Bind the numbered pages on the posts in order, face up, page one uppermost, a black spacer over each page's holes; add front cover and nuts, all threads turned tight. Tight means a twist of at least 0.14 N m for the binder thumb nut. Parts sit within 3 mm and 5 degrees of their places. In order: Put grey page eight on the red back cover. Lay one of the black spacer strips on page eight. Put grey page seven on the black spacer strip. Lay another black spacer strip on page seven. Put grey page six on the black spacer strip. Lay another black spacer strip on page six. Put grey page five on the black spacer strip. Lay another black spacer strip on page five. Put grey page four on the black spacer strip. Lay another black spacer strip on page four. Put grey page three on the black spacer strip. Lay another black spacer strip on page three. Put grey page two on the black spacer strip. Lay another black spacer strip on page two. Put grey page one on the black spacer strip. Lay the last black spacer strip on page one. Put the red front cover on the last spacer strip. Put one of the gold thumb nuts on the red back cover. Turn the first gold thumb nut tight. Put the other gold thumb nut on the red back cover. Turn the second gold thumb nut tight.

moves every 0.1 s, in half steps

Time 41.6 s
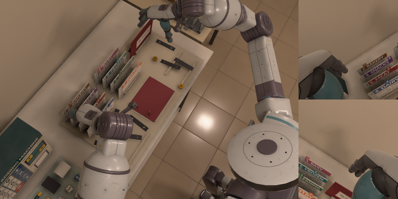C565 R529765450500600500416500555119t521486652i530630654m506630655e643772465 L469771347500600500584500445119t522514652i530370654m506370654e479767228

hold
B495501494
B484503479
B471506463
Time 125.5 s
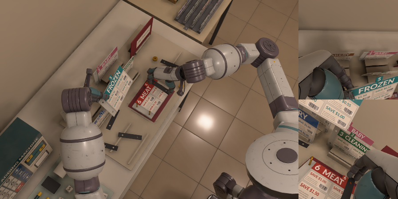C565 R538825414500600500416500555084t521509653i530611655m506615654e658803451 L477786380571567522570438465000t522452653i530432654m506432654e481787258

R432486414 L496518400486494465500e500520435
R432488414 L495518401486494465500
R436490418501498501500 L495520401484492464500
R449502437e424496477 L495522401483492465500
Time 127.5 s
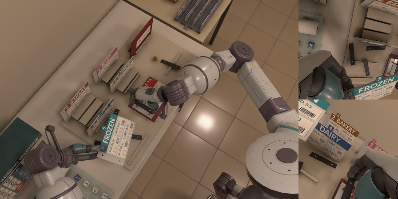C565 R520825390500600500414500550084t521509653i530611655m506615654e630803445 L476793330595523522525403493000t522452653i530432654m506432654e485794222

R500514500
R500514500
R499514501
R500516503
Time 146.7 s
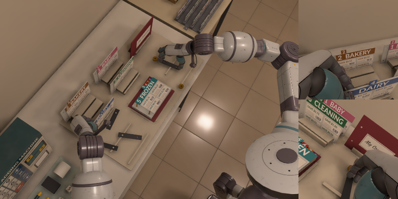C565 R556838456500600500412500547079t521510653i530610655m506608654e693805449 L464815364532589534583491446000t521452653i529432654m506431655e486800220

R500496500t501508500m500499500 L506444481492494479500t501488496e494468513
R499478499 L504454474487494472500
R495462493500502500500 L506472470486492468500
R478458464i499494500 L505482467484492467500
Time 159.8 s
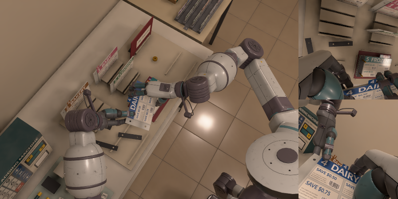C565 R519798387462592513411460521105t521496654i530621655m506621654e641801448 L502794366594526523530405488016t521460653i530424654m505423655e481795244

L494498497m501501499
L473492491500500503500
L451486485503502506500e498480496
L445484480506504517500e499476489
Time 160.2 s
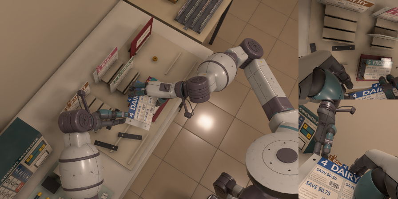C565 R519798387462592513411460521105t521496654i530621655m506621654e641801448 L495793364593529522532406486016t521460653i530424654m506424654e481793243

R503502503499502499500 L449486478510506528500
R511512518496506496500 L464488481514508535500
R519530536490512491500 L474492481514508535500
R527544554484518485500 L479496484514508535500
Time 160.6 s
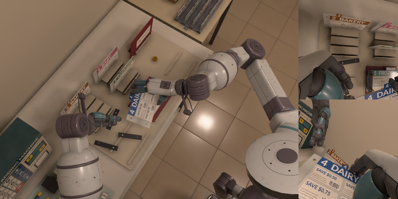C565 R522802392468594510410466529105t521496654i530621655m506621654e644802449 L487791360585548521553419475016t521460653i530424654m506424654e481790239

R530552565481522480500e541510508 L479498484512508535500
R533556571479524478500e547508508 L481496483512508535500
R533556571481524480500e546510506 L481494483514508535500
R535556569481524480500e544512505 L481496483516506533500
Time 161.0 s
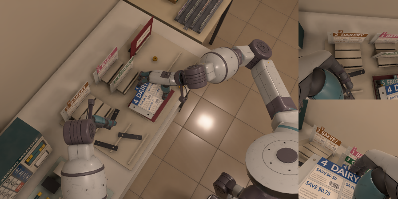C565 R530815407483598499414485548105t521496654i530621655m506621654e654805450 L482792357571567523570438464016t521460653i530424654m506424654e482788232

R532554566482522481500 L481498483513506533500
R522550550487516485500 L481496483513508533500
R514544529492510490500 L481498483514508535500
R506526511 L482498481514508535500
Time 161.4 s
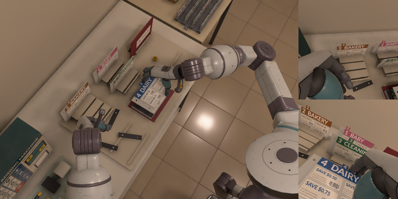C565 R535825415492599491418498558105t521496654i530621655m506621654e660808450 L477792353554580527580462454016t521460653i530424654m506424654e484789223

L481498480513508533500
L482498481514508532500e515502451
L484502482513508531500e516502450
R500500500 L488512486510506525500e515506457
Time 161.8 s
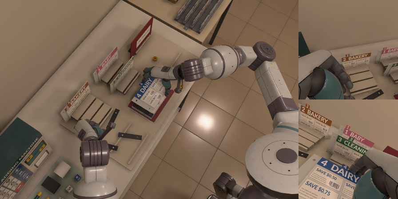C565 R535825415492599492418498558105t521496654i530621655m506621654e661809450 L473792350536588532583486447016t521460653i530424654m506424654e487789213

Rt502512501i499491501 L491520492506502517500
L496516496505500507500
hold
hold
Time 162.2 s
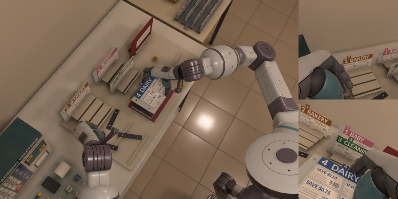C565 R535825415492599492418498558104t522497653i529622654m506621654e661809450 L472795349531589534584491446016t521460653i530424654m506424654e489790209

hold
R506504497503498500500
R508508494506498500500t500510502i500490502
R506516497504498498500
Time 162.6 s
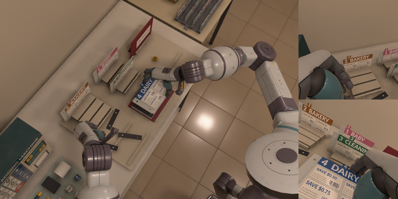C565 R536826415492599494418496557104t522497653i529622654m506621654e661809450 L472794349531589534584491446016t521460653i530424654m506424654e489790209

R501524499
R500524500
R500516500
R500512500e507498501
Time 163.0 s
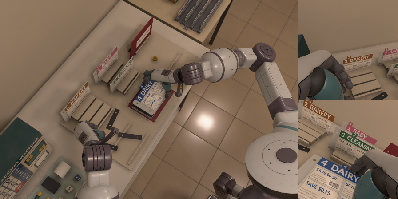C565 R536830415492600494417497556104t521497654i530622654m506621654e662811450 L472795349531589534584491446016t521460653i530424654m506424654e489790209

R500512500
R500514500
R500516500
R499510501
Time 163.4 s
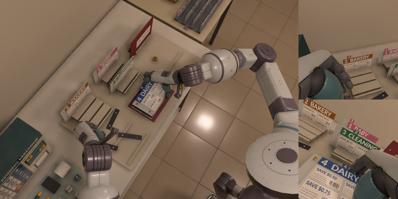C565 R536834415493600494418497556104t521497654i530622654m506621654e663812450 L472795349531589534584491446016t521460653i530424654m506424654e489790209

R500504503
R500500497
R501502493
R501508496
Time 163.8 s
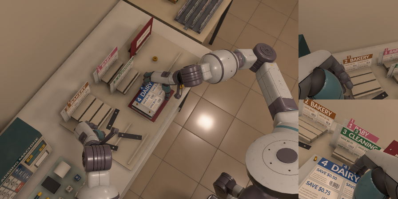C565 R536834414492600494418497557104t521497654i529622654m506621654e663812450 L472794349531589534584491446016t521460653i530424654m506424654e489790209

R501514501
R500510503
hold
hold
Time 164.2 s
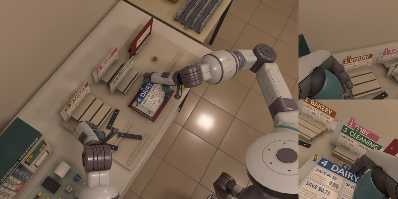C565 R536836415492600494418497556104t521497654i530622654m506621654e663813450 L472794349531589534584491446016t521460653i530424654m506424654e489790209

Rt500508501i500492501
R500498500t500503500i500497500m500499500
Rt500499500i500501500m500501500
hold
R500498500t500499500i500501500m500502500
